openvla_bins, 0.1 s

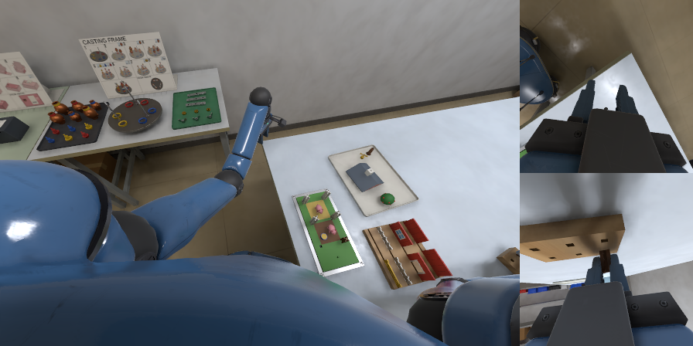R 934 288 603, 61 5 79, -52 -73 45, 15. L 13 -165 809, 5 43 90, 53 -78 34, 36. Base. Camera 711, 0 -53 -85

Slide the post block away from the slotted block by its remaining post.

138 126 130 128 128 128 1 128 128 128 128 128 128 99 128 128 128
